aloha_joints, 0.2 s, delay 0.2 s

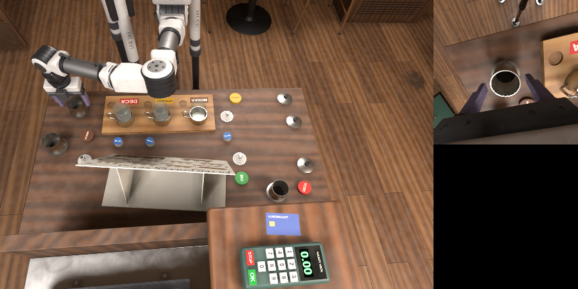R joints 25 100 93 114 -97 -83 -114, 302 -447 64, 1 -1 -100, 42 91 0, 82. Torso joints 636. Base. Camera 1060 -339 973, -36 28 -89, 49 87 7
[0.440, 1.749, 1.630, 1.996, -1.700, -1.445, -1.988, 0.74, 0.636, 0.000, 0.000, 0.000]

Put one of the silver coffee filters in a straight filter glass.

[0.446, 1.735, 1.672, 1.997, -1.670, -1.412, -1.993, 0.62, 0.635, 0.000, 0.000, 0.000]
